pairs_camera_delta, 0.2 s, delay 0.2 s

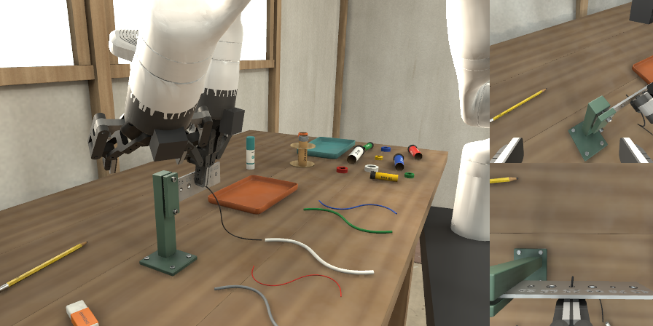R -71 15 658, -15 93 35, 51 -23 83, 0. L -133 -6 527, -34 52 79, 88 -13 46, 85. Camera 329, 0 -96 -27

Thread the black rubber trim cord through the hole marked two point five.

R: position x=+0 y=-1 z=+0 grip=+16 | L: position x=+0 y=+0 z=-1
